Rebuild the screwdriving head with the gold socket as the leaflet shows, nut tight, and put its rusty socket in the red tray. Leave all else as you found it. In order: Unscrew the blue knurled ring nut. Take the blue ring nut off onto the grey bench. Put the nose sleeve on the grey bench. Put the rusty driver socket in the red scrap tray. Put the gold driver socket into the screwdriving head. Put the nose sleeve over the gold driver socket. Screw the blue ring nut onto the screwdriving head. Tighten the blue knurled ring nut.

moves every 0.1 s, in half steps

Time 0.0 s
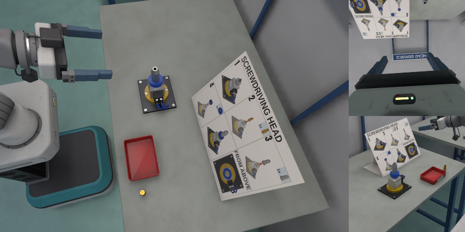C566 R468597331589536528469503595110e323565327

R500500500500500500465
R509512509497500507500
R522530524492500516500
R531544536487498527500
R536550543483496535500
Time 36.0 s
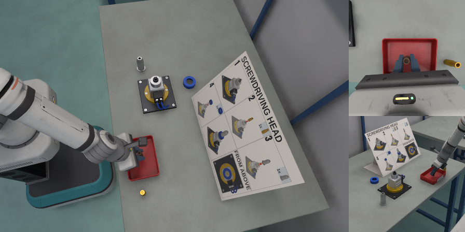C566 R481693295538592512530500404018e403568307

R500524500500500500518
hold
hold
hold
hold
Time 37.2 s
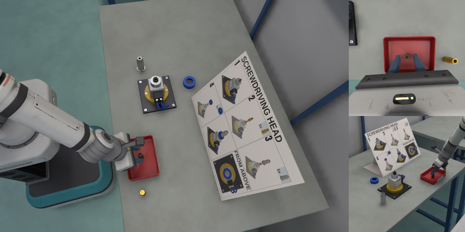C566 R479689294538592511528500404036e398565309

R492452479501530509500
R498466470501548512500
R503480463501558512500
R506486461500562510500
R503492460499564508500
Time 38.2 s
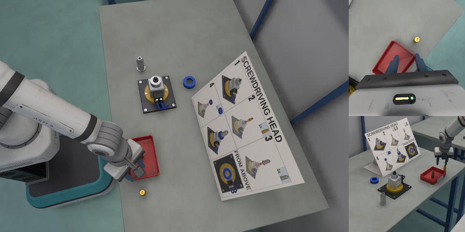C566 R479680278523596481440499420044e397565310

R506510461491564494500
R506514461490562493500
R505518466491554491500
R503518473493542490500
R501512484495524494500
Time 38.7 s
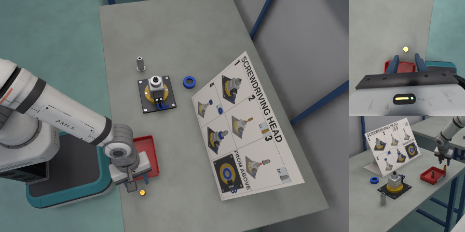C566 R481684268514592464407500463044e405568309

hold
hold
hold
R506518495
R512538489
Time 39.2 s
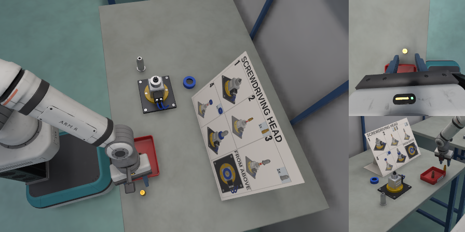C566 R481686267514592463406500467044e406569308

R514552482
R513550481
R510544483
R507534485
R501520492
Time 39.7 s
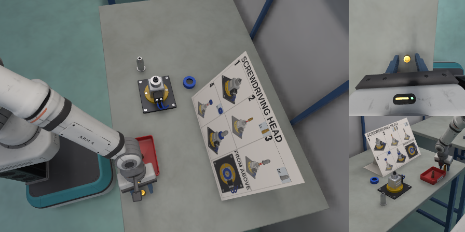C566 R484698262513592463406500467044e415575304

hold
hold
R500498500500500500464
hold
hold
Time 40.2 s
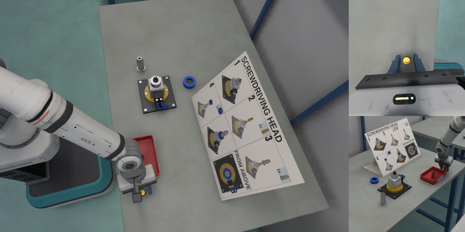C566 R484699262513592463406500467035e416576304

hold
hold
hold
hold
hold
R501474502
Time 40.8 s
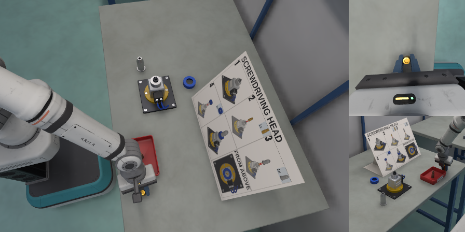C566 R484699262513592463406500467018e416576304

R500448507501496502500
R501430532502486503500
R505428561504476505500
R509432590505468504500
R509440607505464504500
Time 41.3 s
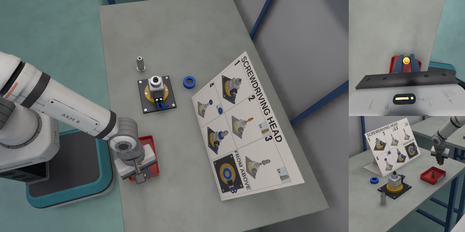C566 R485681276518593468413499450018e405568311

R507448616505458504500
R509454622505456504500
R511460623507454503500
R511466623506452501500
R509468625503450500500
